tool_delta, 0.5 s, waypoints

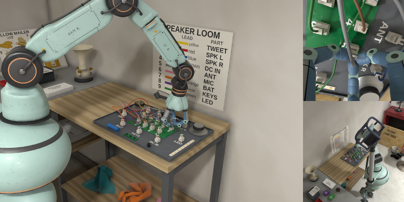R 101 574 1090, -10 99 7, 81 4 59, 5, tips 0 -14 132, 4 10 132, -7 4 129. Base. Camera 603, 1 39 92, 100 -2 0

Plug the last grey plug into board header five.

R500501506500500497495t500511493i491487491m508496494 B500500500
